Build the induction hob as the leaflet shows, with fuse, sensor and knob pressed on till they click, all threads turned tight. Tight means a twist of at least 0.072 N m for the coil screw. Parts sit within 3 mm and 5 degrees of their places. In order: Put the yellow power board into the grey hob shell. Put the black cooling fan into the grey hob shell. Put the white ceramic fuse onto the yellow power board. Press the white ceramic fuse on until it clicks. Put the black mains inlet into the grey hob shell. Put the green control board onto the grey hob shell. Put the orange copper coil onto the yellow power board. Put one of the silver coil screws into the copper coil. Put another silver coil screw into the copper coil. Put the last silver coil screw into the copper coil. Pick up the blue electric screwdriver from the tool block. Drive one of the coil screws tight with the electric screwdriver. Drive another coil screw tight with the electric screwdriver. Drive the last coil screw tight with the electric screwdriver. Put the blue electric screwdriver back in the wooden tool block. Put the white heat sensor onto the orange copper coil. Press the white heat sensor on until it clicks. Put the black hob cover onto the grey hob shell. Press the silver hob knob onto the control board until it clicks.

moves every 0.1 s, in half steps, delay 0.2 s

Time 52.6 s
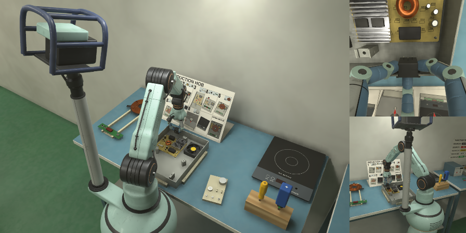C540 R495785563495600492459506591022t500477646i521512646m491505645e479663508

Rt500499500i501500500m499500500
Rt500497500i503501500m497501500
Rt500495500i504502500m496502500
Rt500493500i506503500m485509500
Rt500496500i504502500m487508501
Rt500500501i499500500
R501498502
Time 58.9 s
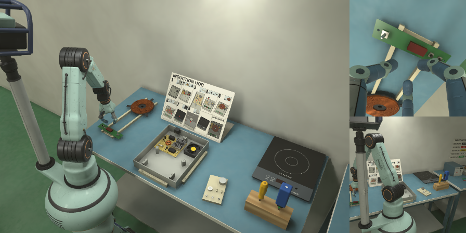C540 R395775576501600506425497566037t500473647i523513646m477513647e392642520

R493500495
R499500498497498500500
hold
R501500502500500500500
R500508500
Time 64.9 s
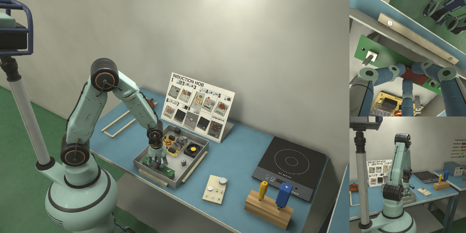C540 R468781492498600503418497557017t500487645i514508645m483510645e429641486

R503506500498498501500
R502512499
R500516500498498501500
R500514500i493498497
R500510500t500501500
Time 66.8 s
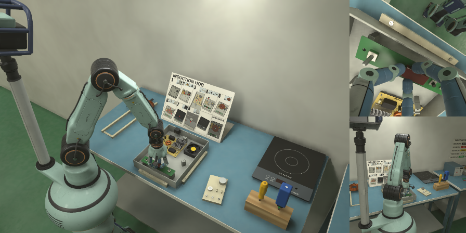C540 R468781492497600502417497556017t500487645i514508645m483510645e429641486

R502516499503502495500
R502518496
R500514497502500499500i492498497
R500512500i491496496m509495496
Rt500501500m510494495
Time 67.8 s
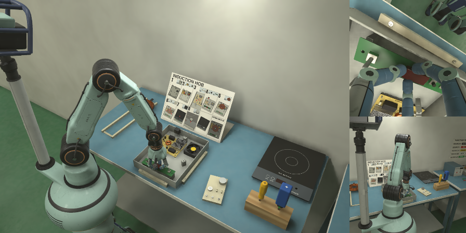C540 R468783492500600504418498557016t500489644i514509645m482510645e431642486

R502490499
R502486499t500503499i492496497m508496497
Rt500502499i493498497m507497497
Rt500502499i492497496m508496496
Rt500503498i490496495m510495495
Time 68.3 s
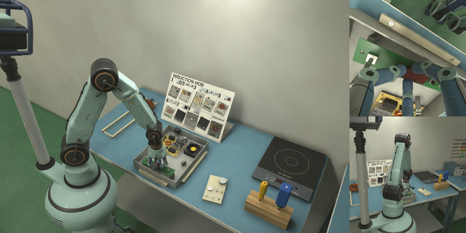C540 R468781492500600504418498557016t500489644i514508645m482510646e429641486

Rt500502499i491497496m509496496
R502498499501500502500t500503499i489496495m510495495
R503500497503502510500
R506504498507504518500
R504510499505502515500t500502499i491498496m509498496
R500512500502500506500t500501499i493499497m507499497
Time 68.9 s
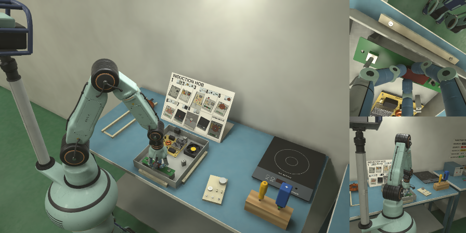C540 R469781492495600506418493557015t500489644i514507645m482509645e430641485

R498512501t500501500
R498516501t500501500i492498496m508497497
Rt500502500i490497496m510496496
Rt500503499i491494496m510494496
hold
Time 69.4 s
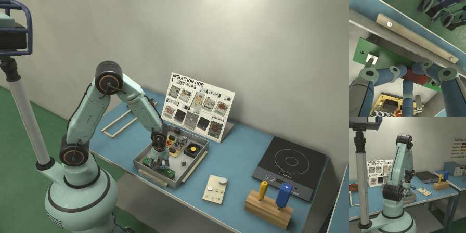C540 R469782492491599508419488558015t500490643i514509645m482510645e434643484

hold
R498504501
R497494500
R497494500
R498496501t500503499i492497496m508497497
Rt500502500i494499498m505498498
Rt500502499
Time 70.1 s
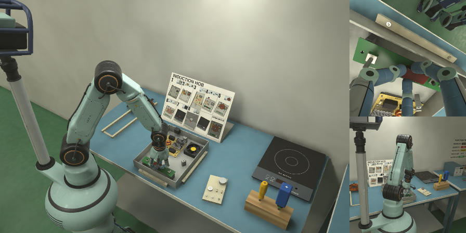C540 R469782492491599508419488558015t500489644i514507645m483509645e433643484

hold
R498500501497500497500i494498497
R497500503496500495500
R498500501496500495500
R500500500
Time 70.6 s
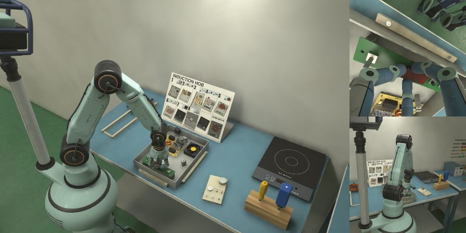C540 R469782492492599507419490558016t500489644i514507645m482509646e432643485

hold
hold
R499502498
R499502498500498503500
R499502498t500503499
hold
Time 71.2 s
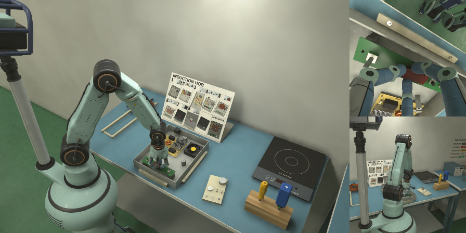C540 R469782492493600505419491558016t500489644i514507645m482509646e432643485

hold
hold
R500504500
R500508500
R500510500
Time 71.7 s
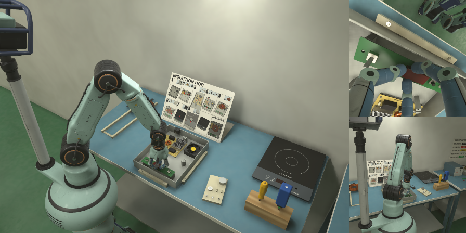C540 R468782492492600505419490557016t500489644i514507645m482509646e432643485

R500510500
R500508500
hold
Rt500503498m506497497
Rt500504498i492496497m508496497
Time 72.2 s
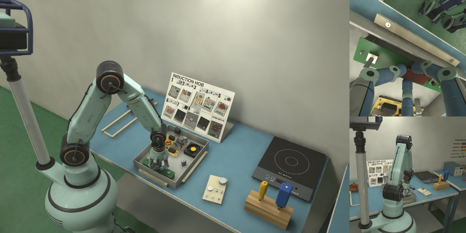C540 R469784492492600505419491557015t500489644i514508645m482509645e434644486

Rt500503498i494497497m506497497
R498500501t500501500i498499499m502499499
R497498503t500499500i501501500m499501500
R497486503t500497500i503502500m497502500
R498470501t500497500m497502500
R498448501
R499438498t500495501i501501501m501500501
R499458498t500494502i502502501
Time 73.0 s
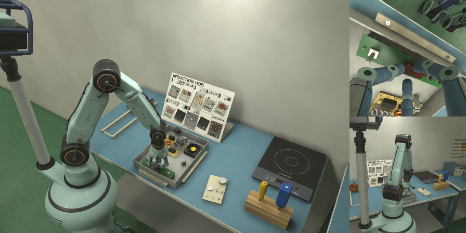C540 R468778492492600505418491557022t500485644i517509645m479511646e428640485

Rt500494502
hold
hold
Rt500499500
hold
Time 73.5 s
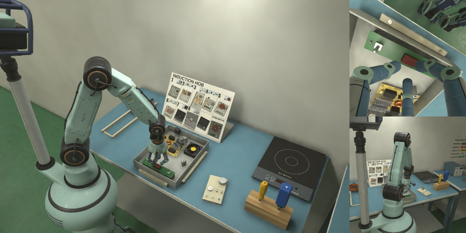C540 R468772492492600505419490557028t500478647i519511646m481511646e424638484

R500496500
R501488502
R501486502
hold
hold
hold
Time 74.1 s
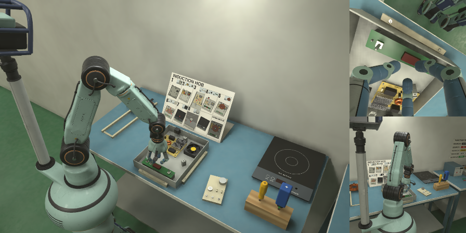C540 R468770492492600505419490557028t500478647i519511646m481511646e422637483

Rt500495502i504503502m496503502
Rt500473505i524514505m477514505
Rt500442498i551530499m449530499
Rt500430484i565537484m437536485
Rt500444478i553530477m447530477
Rt500469481
Rt500490492
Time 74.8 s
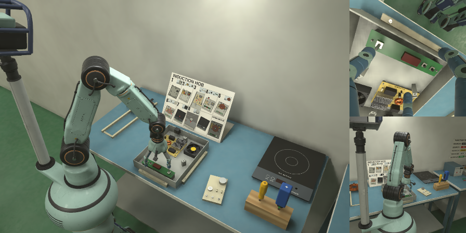C540 R468770492492600505419490557137t500422646i566538648m435538648e422637483

hold
Rt500494494m499501498
hold
hold
R497500508500504497500t500511508i489494507m510494507
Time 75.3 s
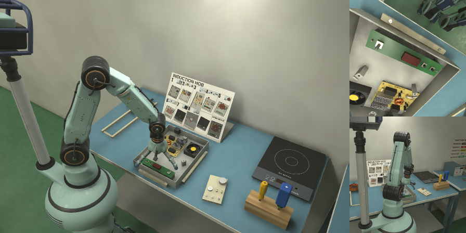C540 R468770492492600505419490557142t500392629i595555629m405555629e422637483

R494502521500508494500t500502501i497499502m503499502
R488502542502514493500t500502502i498499501m504498503
R481504561503520492500t500505504i497498502m504498503
R478504582506528489500t500506505i496498502m504497503
R474504596508532491500t500505504i496498502m503498502
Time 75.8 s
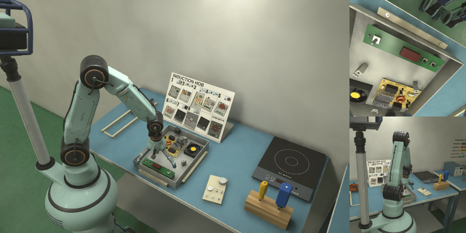C540 R467771499497600506423493564142t500395631i591552633m411552633e419636486

R472506603509534495500t500501500i500500499m499500499
R472506603509536498500t500506503i495497503m505497503
R474504602508536501500t500501501i499499502m501499501
R474504602508534503500
R472506603508534503500i501500500
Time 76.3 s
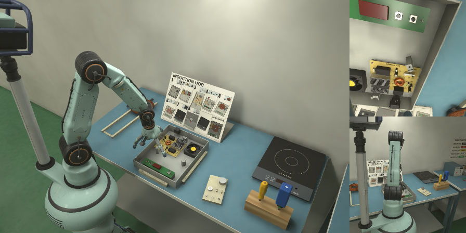C540 R461772522505599510443495582142t500403636i586549635m414549636e416637494

R474506604508534503500
R474506604508534503500
R474506604508534503500
R474506604508536503500
R474504604510536505500
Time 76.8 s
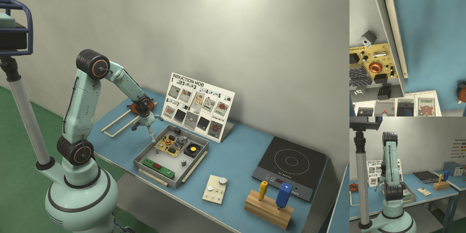C540 R454774552507599514476488596142t500402637i585549637m415549636e414641508

R474504604508534506500
R472506603508534506500
R474508604508534506500
R474506602508534506500
R474506602509534508500
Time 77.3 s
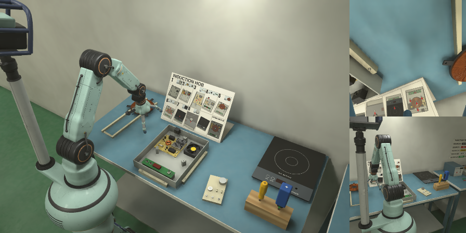C540 R448775578509598517506483598142t500402637i585549636m415549636e413647519

R472506603508534509500
R475506603503532510500
R475506600498532510500
R477506593491530511500
R481504585485528513500
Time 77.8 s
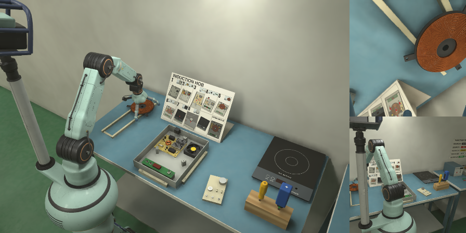C540 R441777606507598518538480590142t500402637i585549636m415549636e411658534

R485504571481524511500
R487504556482518507500
R492502536488510505500
R495500522493506504500
hold
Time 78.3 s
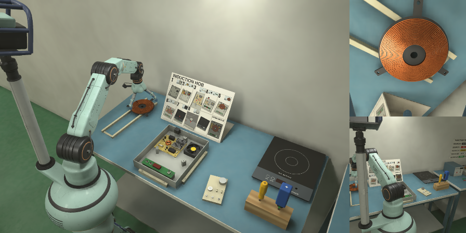C540 R436779627501600503560498580142t500402637i585549636m415549636e410679550

R500500503
hold
hold
R502532499
R500564497
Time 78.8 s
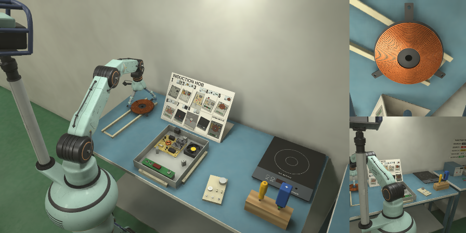C540 R435779630499600499562501578142t500402637i585549636m415549636e410685553

R500570497
R500554500
R500542500
R499534498
R500520500
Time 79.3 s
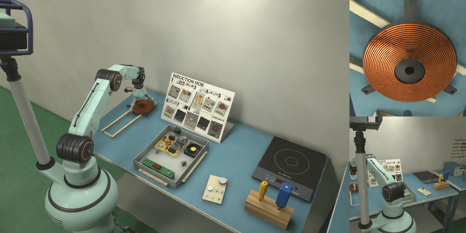C540 R435794629499600499562501578142t500402637i585549636m415549636e411692556

hold
hold
Rt500505504i494497504m505498504
hold
Rt500506504i495498504m505497504
Rt500505503i497498503m505497504
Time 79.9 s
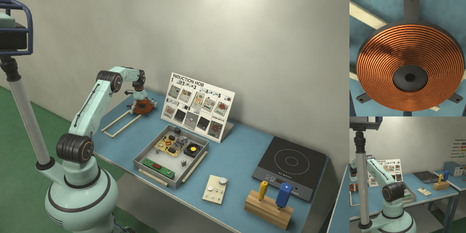C540 R435796629499600499562501578142t500406640i581547639m418547639e412693556

Rt500505503i497498503m505497504
Ri495497503m505497503
Rt500503502i495497504m502499501
Rt500503501i499500500
Rt500503502i499500500
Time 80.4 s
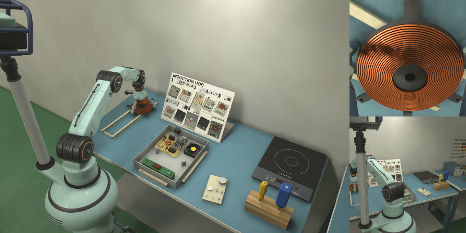C540 R436796629499600499562501578142t500413644i578544643m423544643e412693556

Rt500503502
hold
Rt500501500
Rt500511503i482490507m519489507
Rt500527505i463478509m538478509
Rt500539505i447469506m554469506
hold
R500500500
R500494500
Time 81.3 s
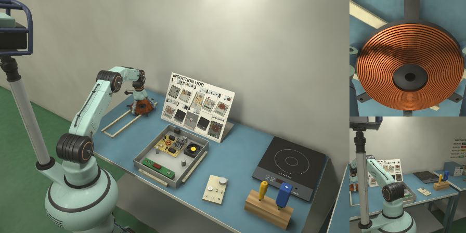C540 R436796629499600500562501578142t500420646i575544643m426543644e412693556

R500488500
R500480500
R500472500
R500460500
R500450500
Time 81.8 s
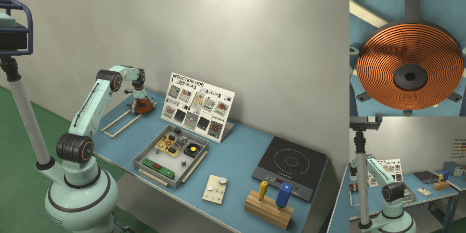C540 R435793629499600499562501578142t500419646i575544643m426543644e411692555

R500464500
hold
hold
hold
Ri450468506m551471505
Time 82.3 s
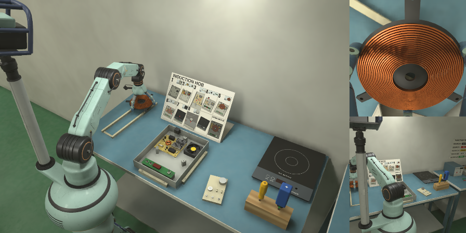C540 R436786629499600499562501578142t500419646i575544643m426543644e411688554

R500492497
R500482497
R504470486
R508462464
R513464436
R516474415500498500500
